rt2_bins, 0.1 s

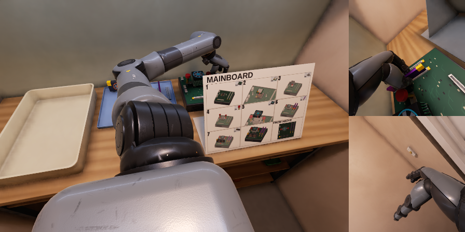R 513 -296 404, 79 61 -4, 61 -79 8, 96, tips 17 -13 122, 29 106 123, 6 107 125, -18 107 121. L 408 696 87, 3 1 -100, -100 4 -3, 7, tips 17 -34 123, 24 -57 125, 6 -57 124, -14 -43 56. Head 79 49. Camera 65 77 579, 13 64 -76, 98 -19 0

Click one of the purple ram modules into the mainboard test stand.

0 128 128 128 128 128 128 0 128 128 128 128 128 128 128 128 128 128 128 128 128 128 131 127 128 128 214 128 130 128 128 127 128 128 127 128 128 128 130 128 128
